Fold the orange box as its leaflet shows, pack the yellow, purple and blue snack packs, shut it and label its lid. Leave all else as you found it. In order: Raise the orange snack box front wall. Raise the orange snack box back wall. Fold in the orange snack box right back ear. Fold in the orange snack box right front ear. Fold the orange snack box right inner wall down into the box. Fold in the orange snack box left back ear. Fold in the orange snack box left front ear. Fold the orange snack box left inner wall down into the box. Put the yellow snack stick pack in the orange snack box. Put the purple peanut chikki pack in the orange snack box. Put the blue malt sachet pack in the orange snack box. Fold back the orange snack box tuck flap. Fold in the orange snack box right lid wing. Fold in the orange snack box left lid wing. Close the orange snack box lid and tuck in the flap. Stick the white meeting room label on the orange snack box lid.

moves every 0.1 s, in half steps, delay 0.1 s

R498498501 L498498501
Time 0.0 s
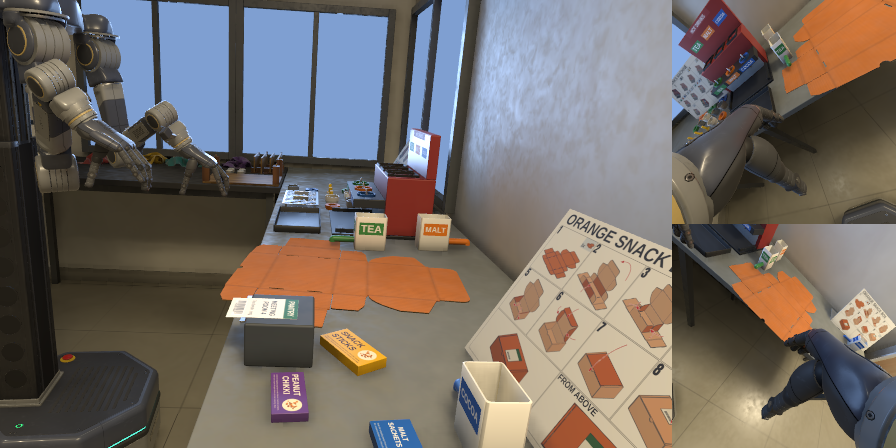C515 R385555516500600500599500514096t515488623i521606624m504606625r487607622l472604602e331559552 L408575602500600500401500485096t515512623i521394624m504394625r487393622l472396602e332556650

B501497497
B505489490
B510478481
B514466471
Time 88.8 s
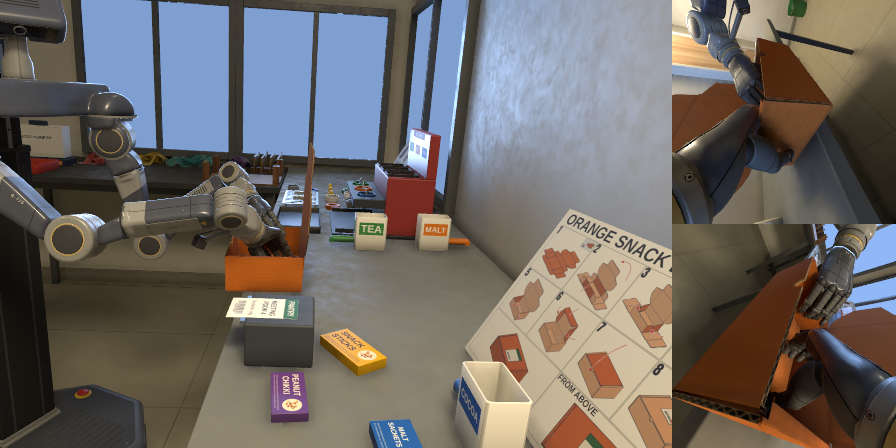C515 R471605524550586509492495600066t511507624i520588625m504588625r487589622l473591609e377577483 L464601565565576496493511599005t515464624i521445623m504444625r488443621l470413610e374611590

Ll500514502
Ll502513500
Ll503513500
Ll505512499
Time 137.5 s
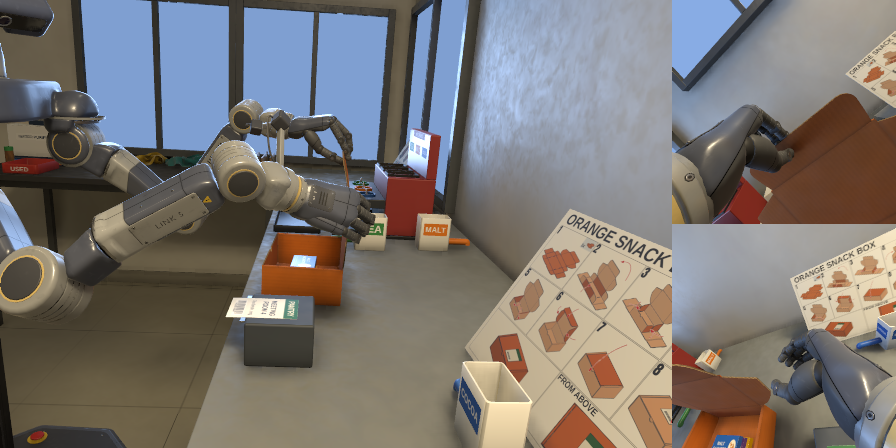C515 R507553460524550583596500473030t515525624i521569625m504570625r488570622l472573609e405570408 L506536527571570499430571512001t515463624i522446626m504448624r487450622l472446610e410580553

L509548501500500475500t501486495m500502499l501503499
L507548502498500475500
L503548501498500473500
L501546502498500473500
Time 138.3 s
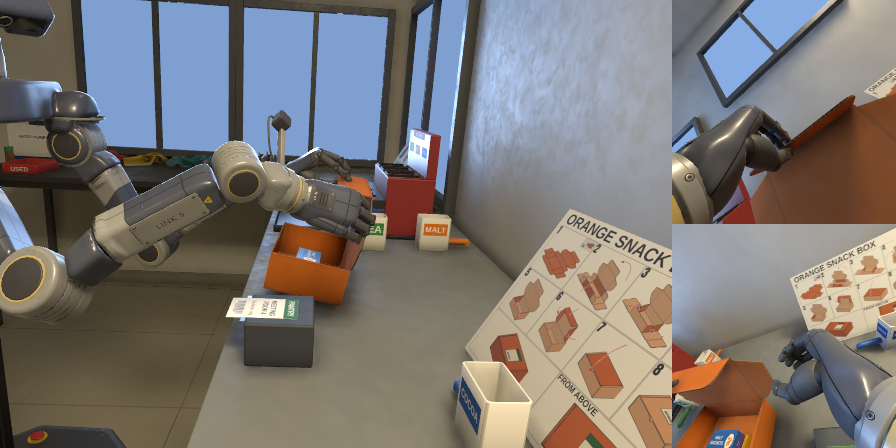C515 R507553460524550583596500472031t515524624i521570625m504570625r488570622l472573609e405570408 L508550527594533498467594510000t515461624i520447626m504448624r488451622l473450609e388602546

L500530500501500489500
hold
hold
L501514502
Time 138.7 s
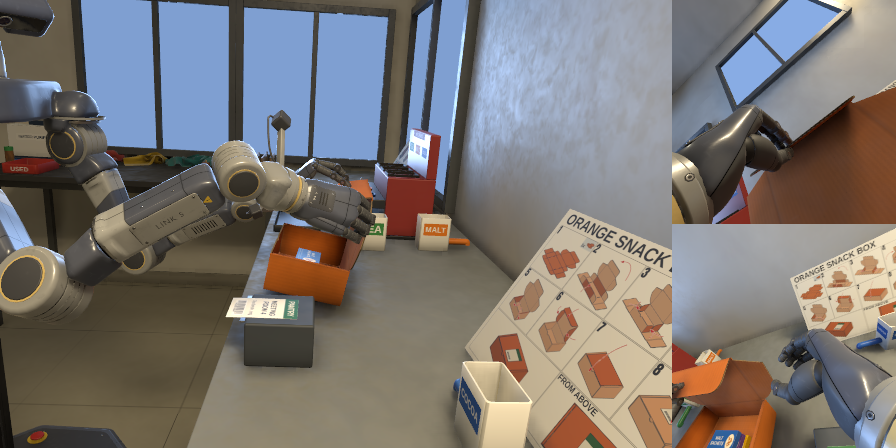C515 R507553460524550583596500473031t515524624i521570625m504570625r488570622l472573609e405570408 L507553527597525498476596511000t515462624i520446626m504447624r488450622l473450609e385604542

hold
hold
Lt501487495m500504498r500502499l499500500
R501498502
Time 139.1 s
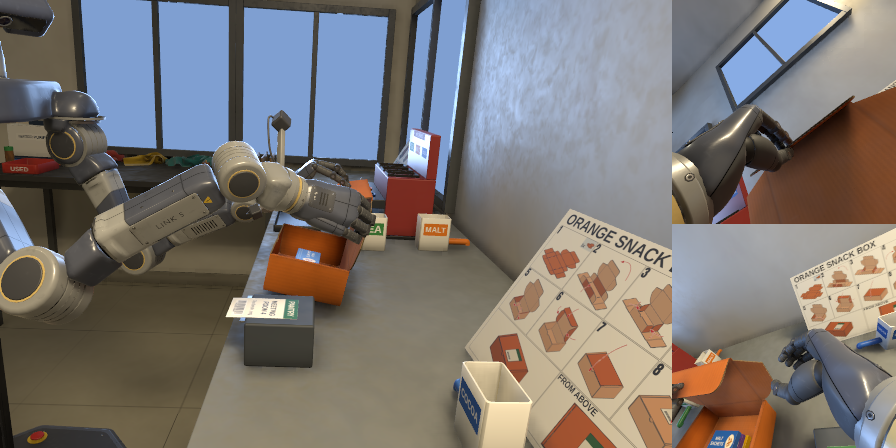C515 R507553460524550583596500473031t515524624i521570625m504570625r488570622l472573609e405570408 L507553527597524498476596511000t515462624i520446626m504447624r488450622l473450609e385604542

hold
hold
L503512501
hold
L501504502501498508500t500493498i500506498m500502499r500501500
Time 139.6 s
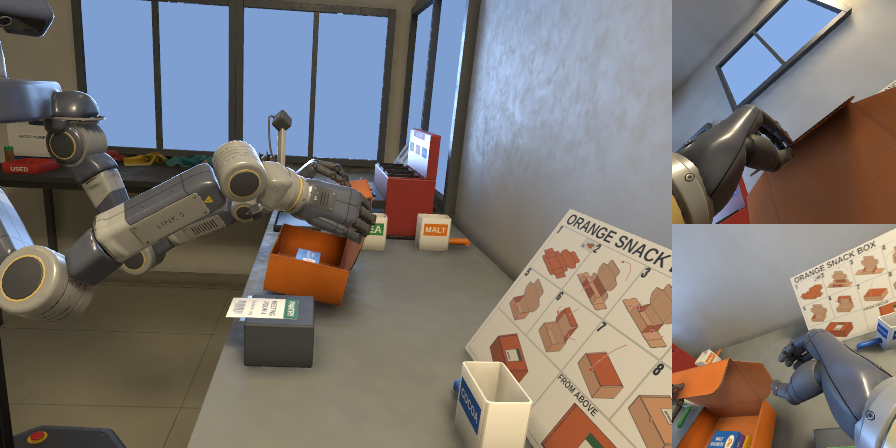C515 R508553460524550583596500473031t515524624i521570625m504570625r488570622l472573609e405570408 L507553527597524498476596511000t515462624i520446626m504447624r487450621l472450609e385604542

L499494503499498517500t500499500i500500501m500500501r500500501
L499484503499500523500t500501500i500498500m500498500r500498500l500498500
L497480503500500525500t500503500i500497500m500497500r500497500l500497500
L490476501501500523500t500504499i500494500m500496499r500496500l500495500e532474542
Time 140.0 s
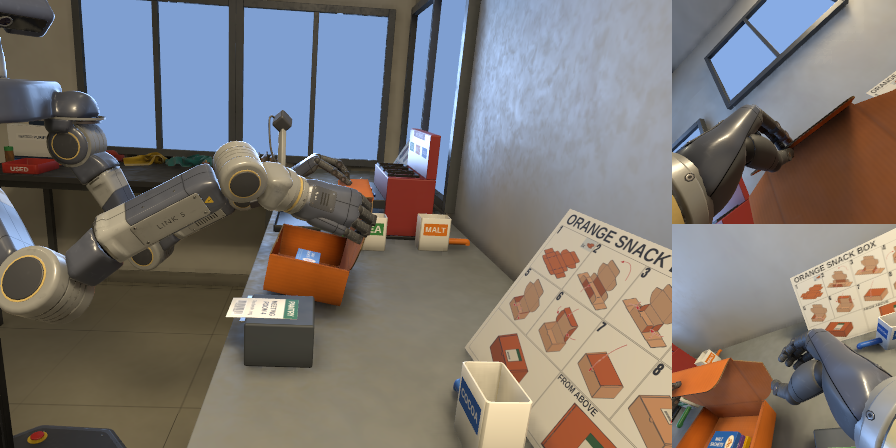C515 R508553460524550583596500472031t515524624i521570625m504570625r488570622l472573609e405570408 L507551527593536498465593510003t515463624i520444627m504445624r487449622l473449609e388602548

L482470502500500521500t500508500i500490499m500492500r500489499l500488500
L467466502500500519500t500512500i500485498m500487501r499481499l500484500
L452462501501500516500t500509501i500490499r501484499
L443462506499500515500i500495500r501491500l500491500
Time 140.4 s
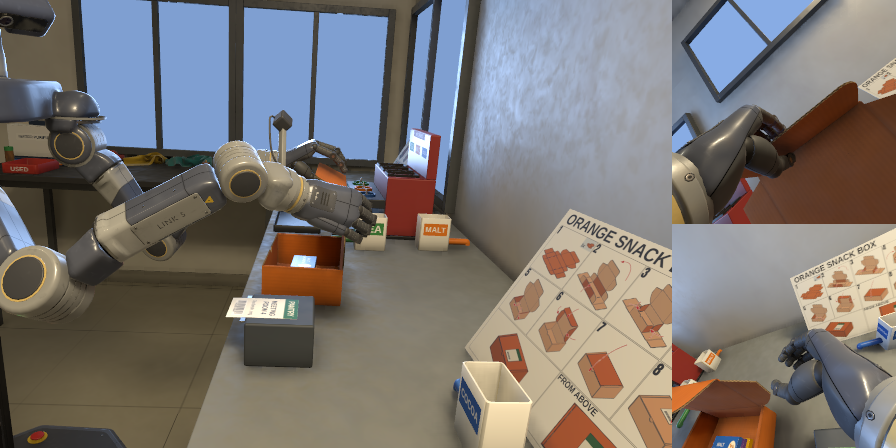C515 R508553460524550583596500472031t515524624i521570625m504570625r488570622l472573609e405570408 L500544527586551499450586511028t515474624i521429625m504433625r486431621l473433609e395597555

L441464512494502514500t500502500i500501500r501499500l500495500
L451472530487504519500
L464482558477508526500
L477494585464512532500
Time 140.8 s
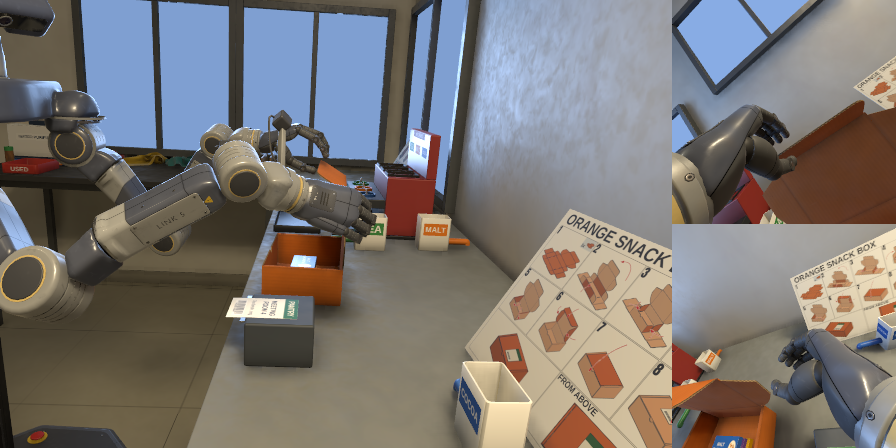C515 R508553460524550583596500473031t515524624i521570625m504570625r488570622l472573609e405570408 L490539533577562490438578505030t515476624i521430625m504431625r488430621l473428609e398594559

L488502607455514535500
R497500505 L496508613450514539500
R497502511 L506514609450514539500
R495504523500502500500 L516518598449512537500
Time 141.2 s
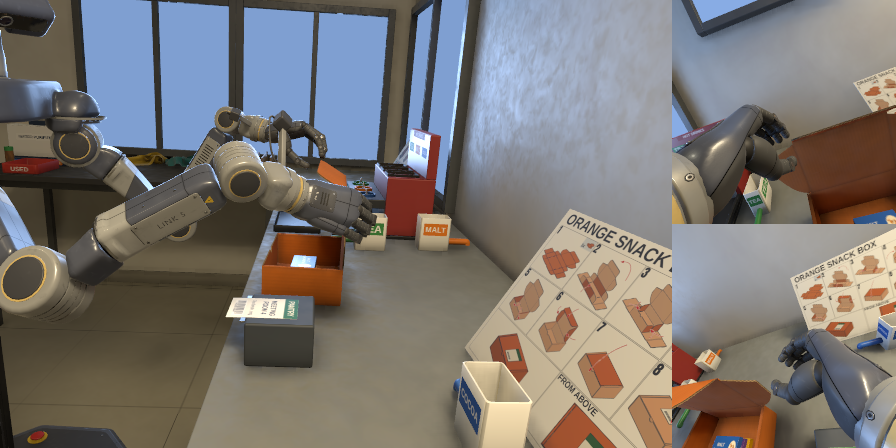C515 R508553461524550583596500472031t515524624i521570625m504570625r488570622l472573609e405570409 L488541556555573459418555488031t515476624i521430625m504431625r488430621l473428609e401587570

R494508533500504500500 L529524585449510537500
R495508531 L545532570451508537500
L562540556455504535500
R499500503 L570542541458500532500
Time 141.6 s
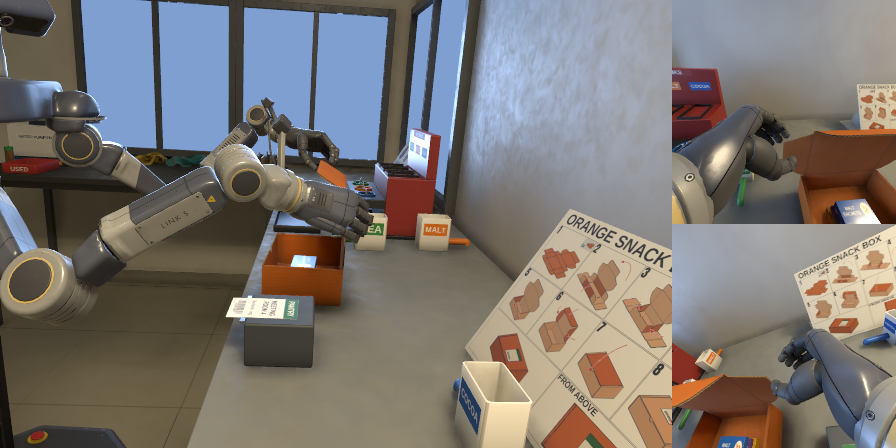C515 R507555467525550583596500471031t515524624i521570625m504570625r488570622l472573609e405572410 L498548571532564430405524479031t515476624i521430625m504431625r488430621l473428609e407576576

L569540531463500529500
L564538524468498525500
L540526514480498517500
hold
